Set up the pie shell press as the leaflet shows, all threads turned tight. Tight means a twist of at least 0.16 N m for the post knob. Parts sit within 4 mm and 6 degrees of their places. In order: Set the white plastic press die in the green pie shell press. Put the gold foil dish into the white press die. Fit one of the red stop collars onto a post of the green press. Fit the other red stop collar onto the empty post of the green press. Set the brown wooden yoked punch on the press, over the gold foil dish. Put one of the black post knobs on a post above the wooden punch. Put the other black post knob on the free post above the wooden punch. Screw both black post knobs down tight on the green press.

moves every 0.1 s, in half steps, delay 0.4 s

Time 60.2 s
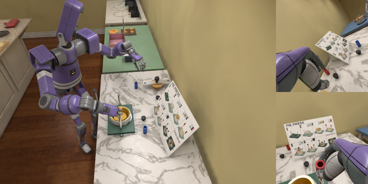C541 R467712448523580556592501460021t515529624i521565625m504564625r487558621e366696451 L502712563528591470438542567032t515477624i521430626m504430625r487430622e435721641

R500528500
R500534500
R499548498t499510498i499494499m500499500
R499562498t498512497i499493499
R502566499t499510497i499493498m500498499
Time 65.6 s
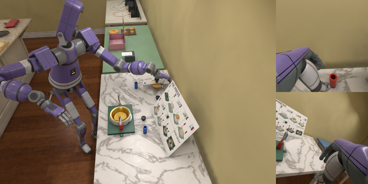C541 R393711425536592482579460453040t515520624i521574626m504574625r487574621e286656462 L558740533522586455407504463046t515484624i521423626m504423625r487423622e459717582

L510518486500498500500
L521536474
L525546466
L521544471
L513542474
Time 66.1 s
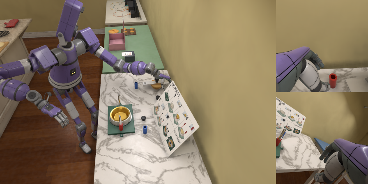C541 R389712425536591478577458453040t515520624i521574626m504574625r487574621e284655464 L558741533522586455407505463046t515484624i521423626m504423625r487423622e459717581

L511538480
L505522487
L502508496
hold
Lt500496500i500504500m500503500r500504500
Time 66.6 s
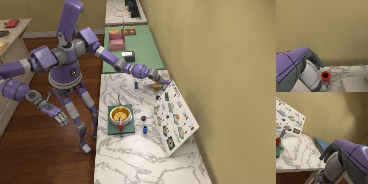C541 R389712425536591478577458453040t515520624i521574626m504574625r487574621e284655464 L563751527522586455407504462046t515484624i521423626m504423625r487423622e462711574

Lt500491500i500510500m500508500r500509500
L500500500t500488500i500513500m500512500r500513500
Lt500489500i500513500m500512500r500513500
Lt500490500i500507500m500510500r500506499
Lt500502500i500502499r500504499
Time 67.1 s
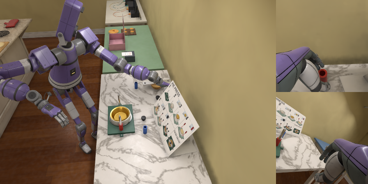C541 R389712425536591478577458453040t515520624i521574626m504574625r487574621e284655464 L563754525523586455407505462042t515482624i521425626m504424625r487425622e462709572

Lt500497499i500504499m500500499r500504500
Lt500491497i500506498m500500498
Lt501488497i500506499
Li500506498m500502499
Li500507498m500504499r500502500
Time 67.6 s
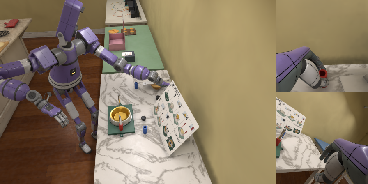C541 R389712425536591478577458453040t515520624i521574626m504574625r487574621e284655464 L563754525523586455407505462023t515474625i521437626m504437626r487439621e462709572

Li500508498
hold
L500496500
L500482500
L497468499t502489497
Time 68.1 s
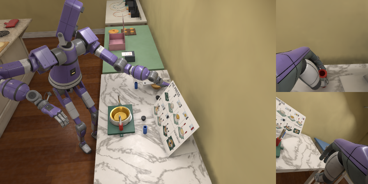C541 R389712425536591478577458453040t515520624i521574626m504574625r487574621e284655464 L563754525523586455407504462020t515472624i521437626m504436625r487443622e462709572

L484460499500502500500
L466462497500506500500i499508497
L442456494500510500500
L424450489500512500500
L409446485501514502500
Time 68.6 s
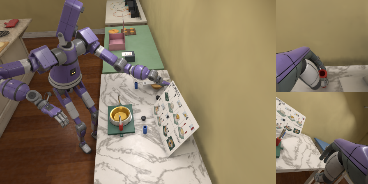C541 R389712425536591478577458453040t515520624i521574626m504574625r487574621e284655464 L563749525523586455408504462020t515472624i522438626m504436625r487444622e462711573

L401448483501514502500
L401452483500514500500
L398452483498516501500e473532521
L398454483499516503500
L397456481501516502500
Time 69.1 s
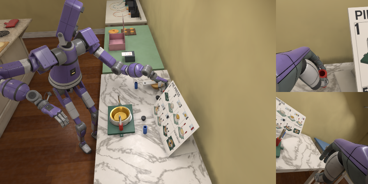C541 R389712425536591478577458453040t515520624i521574626m504574625r487574621e284655464 L546737522519586453405505471020t515472624i521438626m504436625r487444622e453723579

L397458481501516502500
L396458479501516502500
L396458479499516503500
L396460479498516501500
L396462479500516500500
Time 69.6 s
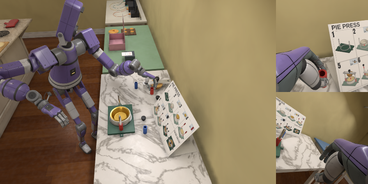C541 R389712425536591478577458453040t515520624i521574626m504574625r487574621e284655464 L522727518513586451402505482020t515472624i521438626m504436625r487444622e448729582

L396462479500516500500e500498490
L395464478501516502500e513490494
L395468478501516502500e510490486
L403472479501516502500e511486485
L408476479499516503500e539470504
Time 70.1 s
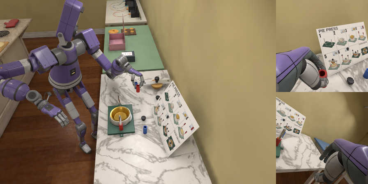C541 R389712425536591478577458453040t515520624i521574626m504574625r487574621e284655464 L493715513506586450400505496020t515472624i521438626m504436625r487444622e442733579

L427486485499514503500e558458524
L444498490501512502500e550464524
L468504493e526480513
L485502496
hold
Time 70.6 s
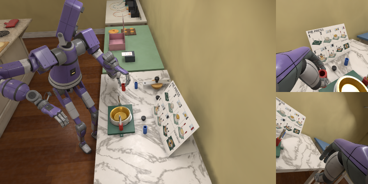C541 R389712425536591478577458453040t515520624i521574626m504574625r487574621e284655464 L467708507499586449401505509020t515472624i521438626m504436625r487444622e450727579

hold
hold
L502500499
hold
L502500499
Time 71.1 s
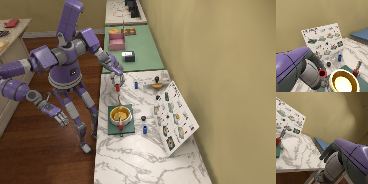C541 R389712425536591478577458453040t515520624i521574626m504574625r487574621e284655464 L461708506497587450401504513020t515472624i521438626m504436625r487444622e453725581

L502500499
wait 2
L503508486
L505518475502500499500
L504526478
L501526487
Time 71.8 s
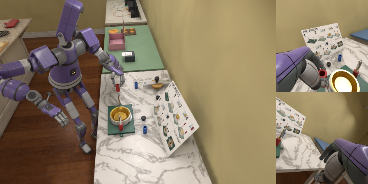C541 R389712425536591478577458453040t515520624i521574626m504574625r487574621e284655464 L462708506497587450401504513020t515472624i521438626m504436625r487444622e453725581

L501524497
L500524500
L500526500t503488497i499508498m501504499
L500526500
L500534500
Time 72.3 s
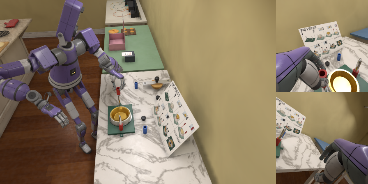C541 R389712425536591478577458453040t515520624i521574626m504574625r487574621e284655464 L463714502497587451401504513020t515472624i521438626m504436625r487444622e451726581

L500544500
L500556500e486516536
L500564500
L500578500
L500584500
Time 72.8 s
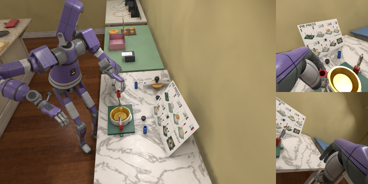C541 R389712425536591478577458453040t515520624i521574626m504574625r487574621e284655464 L463722502497587451401504513020t516472624i521438626m504436625r487444622e448730587

L500582500
L500568500e483512531
L498550501
L500534500t501489497
L500516500
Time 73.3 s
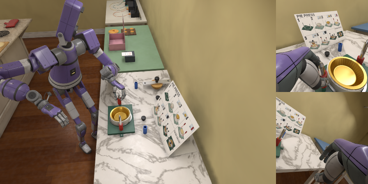C541 R389712425536591478577458453040t515520624i521574626m504574625r487574621e284655464 L463742502497587451401504514020t516472624i521438626m504436625r487444622e442735597

hold
hold
hold
hold
hold
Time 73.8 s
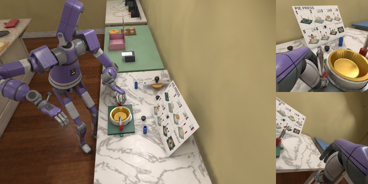C541 R389712425536591478577458453040t515520624i521574626m504574625r487574621e284655464 L463749502497587451401504513020t516472624i521438626m504436625r487444622e440736600

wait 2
Lt500494499i500504499m500502499
Lt501500500i500501500m500501500
Lt500501500i500499500m500499500r500499500
Lt500501500i500498500m500498500r500498500
Lt500502500i500497500m500497500r500497500
Lt500502500i500497500m500497500r500496500
Lt500508500i500490500m500492500r500491500
Lt500506500i500491499r500486500
Li500494499r500487500
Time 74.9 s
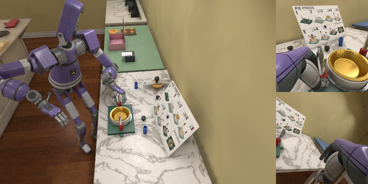C541 R389712425536591478577458453040t515520624i521574626m504574625r487574621e284655464 L463749502497587451401504513025t516474624i521435626m504434625r487442622e440736600

Lt499501500
hold
hold
L500488507
L501468519
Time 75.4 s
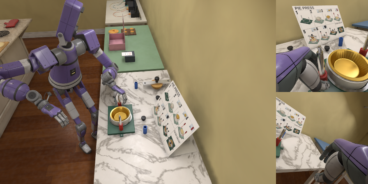C541 R389712425536591478577458453040t515520624i521574626m504574625r487574621e284655464 L463749502497587451401504513040t516481624i521426625m504426625r487426622e440736600

L500450529
L501442533
L508446533502504499500t500505500i500495500m500494500r500495500e527480518
L518458534503510498500t500509500i500491500m500490500r500491500e533472526
L534466542507516495500e537462547
L550472555510524493500
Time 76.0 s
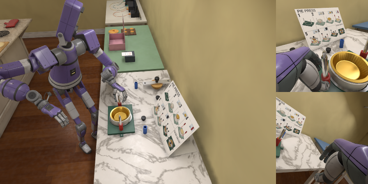C541 R389712425536591478577458453040t515520624i521574626m504574625r487574621e284655464 L463742506497587451401504513040t515481624i521426625m504426625r487425622e442735602

L568474567510530490500
L579478576511534488500
L585482577511534488500
L584486576508534487500
L588490575508534487500
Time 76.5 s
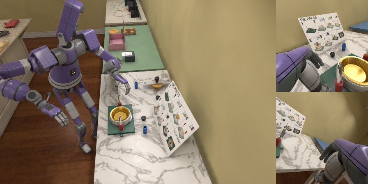C541 R389712425536591478577458453040t515520624i521574626m504574625r487574621e284655464 L470732518494590456404507527058t515489624i521417625m504416625r487417622e451724616

L588492575510536486500
L592492573511536488500
L593496572512536489500
L590498567510536490500
L589500565512538489500
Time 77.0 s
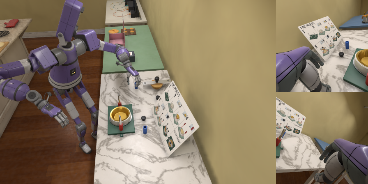C541 R389712425536591478577458453040t515520624i521574626m504574625r487574621e284655464 L490729536493593465416513553058t515490624i521417625m504416625r487416622e454705637

L588504564515538490500
L582506555516536491500
L578510550516536491500
L575512548518538490500
L566516542518536490500
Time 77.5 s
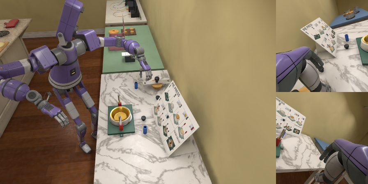C541 R389712425536591478577458453040t515520624i521574626m504574625r487574621e284655464 L513728555493597477439514578058t515490624i521417625m504416625r487416622e456692643

L557516536516534489500
L541518525514530488500
L525518515510524490500
L509512506505514494500
L502506503502506496500
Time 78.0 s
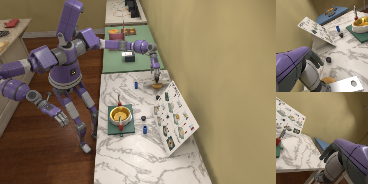C541 R389712425536591478577458453040t515520624i521574626m504574625r487574621e284655464 L534731570495600494470505595058t515490624i521417625m504416625r487416622e466695624

hold
hold
hold
L502520496501500502500
L503540493
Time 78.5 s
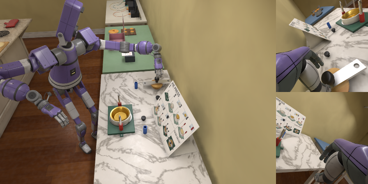C541 R389712425536591478577458453040t515520624i521574626m504574625r487574621e284655464 L538734572500600500485500599058t515490624i521417625m504416625r487416622e469694619

L503552493
L501550497
L500550500
L500548500
L500546500
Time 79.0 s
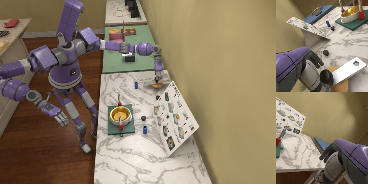C541 R389712425536591478577458453040t515520624i521574626m504574625r487574621e284655464 L539740572500600500485500599058t515490624i521417625m504416625r487416622e469696617

L500542500
L500526500
hold
hold
Lt500496500i500503500m500503500r500503500
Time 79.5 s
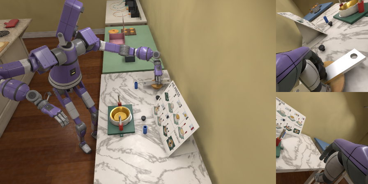C541 R389712425536591478577458453040t515520624i521574626m504574625r487574621e284655464 L538752572500600500485500599058t515490624i521417625m504416625r487416622e468700614

Lt500490500i500509500m500508500r500508500
Lt500487500i500512500m500512500r500512500
Lt500488500i500512500m500512500r500512500
Lt500489500i500508500m500512500r500513500
Lt500496500i500501500m500501500r500501499
Lt501487497i500506498m500502498r501504499
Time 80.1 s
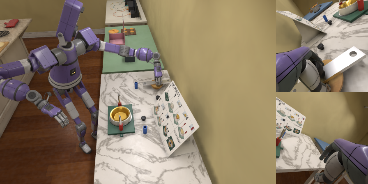C541 R389712425536591478577458453040t515520624i521574626m504574625r487574621e284655464 L539753572500600500485500599048t515485624i521423625m504421625r487422622e468700614

Lt502473492i499513496m500505497r501505498
Lt503466487i499520494m500510496
Lm500511497
Lt502466488i500522494m500512497
hold
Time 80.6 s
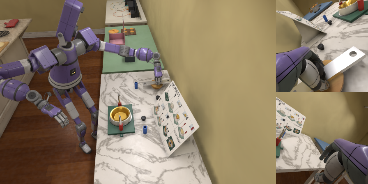C541 R389712425536591478577458453040t515520624i521574626m504574625r487574621e284655464 L539753571500600500485500599037t515479625i521427626m504427626r487428622e468700614

hold
L499490498
L498480497
L492468491500498500500
L484460487499494498500
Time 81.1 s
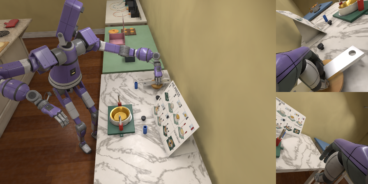C541 R389712425536591478577458453040t515520624i521574626m504574625r487574621e284655464 L539753572500600500485500599034t516477624i521429625m504429625r487429622e468700614

L465448478499490498500
L451440471500486500500e480490562
R498500501 L434434461500484500500e479482565
L424434457498482501500e480478560
L419432454498482501500e484476550
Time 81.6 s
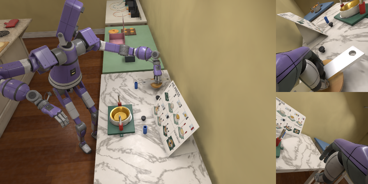C541 R389712425536591478577458453040t515520624i521574626m504574625r487574621e284655464 L535746569500600500481500598034t516478624i521429625m504429625r487429622e466700620

L421434455498482501500e489474537
L419436454498482501500e494476526
L419436454498482501500e499476516
L417438453500482500500t501465487e504486502
L418436452500482500500e509494489
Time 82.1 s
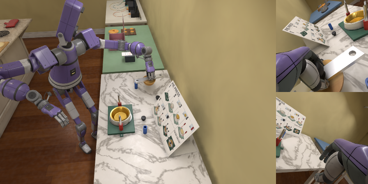C541 R389712425536591478577458453040t515520624i521574626m504574625r487574621e284655464 L517730558500600501466499594034t516478624i521429625m504429625r487429622e461695634

L417440453498482501500
L418440452498482501500
L418442452499480503500
L417442450501480502500
L415444451500480500500
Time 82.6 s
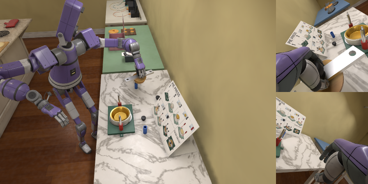C541 R389712425536591478577458453040t515520624i521574626m504574625r487574621e284655464 L496715546501600500452500588034t516478624i521429625m504429625r487429622e462692634

L415446451500480500500
L414448450498480501500e534472401
L414450450498480501500e533444407
L417458453500480500500e527426409
L423466456500480500500e517422413
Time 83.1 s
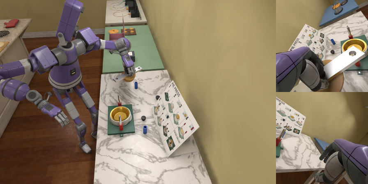C541 R389712425536591478577458453040t515520624i521574626m504574625r487574621e284655464 L475702534500600500437500578034t515478624i521429625m504429625r487429622e470694615

L435478462500482500500e512432429
L452490472498486501500t500465487e503452447
L474498487499492503500e501478470
Le499490488
hold
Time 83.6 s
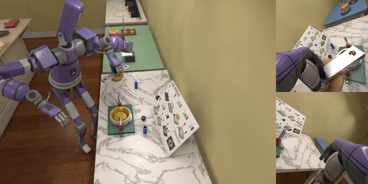C541 R389712425536591478577458453040t515520624i521574626m504574625r487574621e284655464 L455693521501600500424501565034t515478624i521429625m504429625r487429622e476677593

hold
hold
B501498502
B502495505
B503492508
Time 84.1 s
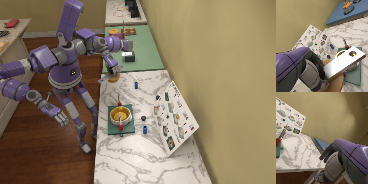C541 R389712425536591478577458453040t515520624i521574626m504574625r487574621e284655464 L452693520500600500422500563034t515478624i521429625m504429625r487429622e476675589

B504489511
B506486515
B508482519
B509479522
L499496498502500499500 B510477525
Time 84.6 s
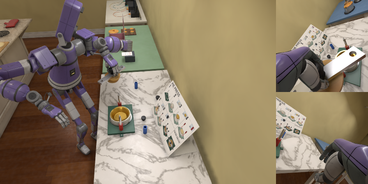C541 R391712423536591479578458454040t515520624i521574626m504574625r487574621e285655460 L452693519500600500421500561034t515478624i521429625m504429625r487429622e475675589

B511474528
B512472530
B513469532
B515467535
B515466537
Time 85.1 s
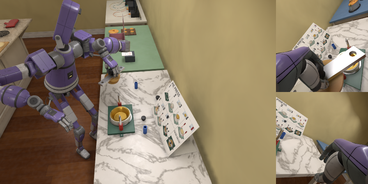C541 R400712415538591482582458461040t515520624i521574626m504574625r487574621e291655443 L452693515500600500416500555034t515478624i521429625m504429625r487429622e470674586

B516464539
B517462540
B518461541
B518460542
B518460544
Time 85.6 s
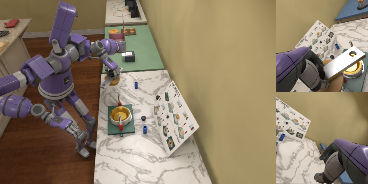C541 R412712404540591486586458470040t515520624i521574626m504574625r487574621e300655423 L453693510500600500411500545034t515478624i521429625m504429625r487429622e463674583

B518459544
B518459544
B518459544
B518460543
B518460542
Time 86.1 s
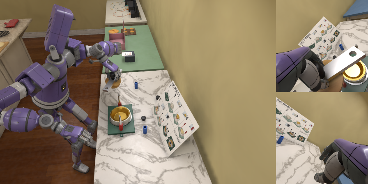C541 R431712392541591492589458484040t515520624i521574626m504574625r487574621e316655395 L455693503500600501405500531034t515478624i521429625m504429625r487429622e455674577

B518461542
B517462541
B517463539
B516464538
B515467535
